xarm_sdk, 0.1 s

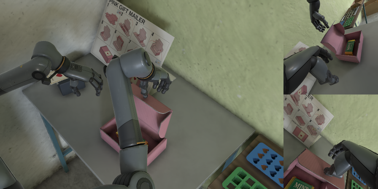R 639 -7 232, -9 -1 -100, 99 6 -9, 41, tips 17 18 124, 26 76 125, 6 75 125, -15 76 121. L 496 191 168, 7 -6 -100, -78 61 -9, 58, tips 16 -9 124, 27 -84 125, 6 -84 125, -16 -84 121. Base. Camera 137 -507 1024, 44 49 -75, 74 -68 0
right.set_servo_cartesian([638.9, -6.9, 231.9, -174.7, 0.5, 93.8])
right.set_gripper_position(364)
right.move_thumb(17.1, 17.9, 123.5)
right.move_index(26.1, 75.6, 125.0)
right.move_middle(5.6, 75.4, 124.9)
right.move_ring(-15.2, 75.7, 120.7)
left.set_servo_cartesian([495.8, 190.7, 168.5, -174.9, -0.1, -128.1])
left.set_gripper_position(513)
left.move_thumb(16.5, -9.4, 123.9)
left.move_index(26.9, -84.0, 125.1)
left.move_middle(5.6, -83.7, 124.7)
left.move_ring(-15.9, -84.0, 121.0)
base.move(0.0, 0.0, 0.0)

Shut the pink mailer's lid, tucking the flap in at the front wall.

right.set_servo_cartesian([639.0, -7.2, 230.7, -174.8, 0.3, 93.9])
right.set_gripper_position(361)
right.move_thumb(17.2, 18.0, 123.5)
right.move_index(26.3, 75.8, 125.0)
right.move_middle(5.6, 74.7, 124.4)
right.move_ring(-15.3, 75.7, 120.7)
left.set_servo_cartesian([495.1, 190.8, 167.9, -175.1, -0.1, -127.9])
left.set_gripper_position(514)
left.move_thumb(16.4, -9.6, 123.9)
left.move_index(27.5, -84.1, 125.1)
left.move_middle(5.6, -83.9, 124.8)
left.move_ring(-16.4, -84.1, 121.0)
